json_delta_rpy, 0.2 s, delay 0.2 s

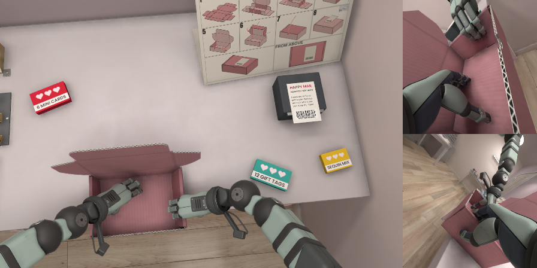R 500 -87 842, -2 29 -96, -6 95 29, 16, tips 13 29 103, 18 57 105, 3 58 105, -10 59 102. L 540 67 813, 2 -1 -100, -64 77 -2, 79, tips 12 6 104, 18 -85 105, 3 -87 105, -11 -85 103. Base. Camera 453 -122 1785, 26 -2 -97, -6 -100 1

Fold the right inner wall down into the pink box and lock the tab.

{"right": {"position": {"x": 0.1, "y": 0.2, "z": 1.0}, "grip": 0.00, "thumb": {"thumb_x": 0.9, "thumb_y": 7.5, "thumb_z": -3.5}, "index": {"index_x": 0.0, "index_y": -4.9, "index_z": -1.6}, "middle": {"middle_x": 1.0, "middle_y": -3.5, "middle_z": -0.7}}, "left": {"grip": 0.97}}
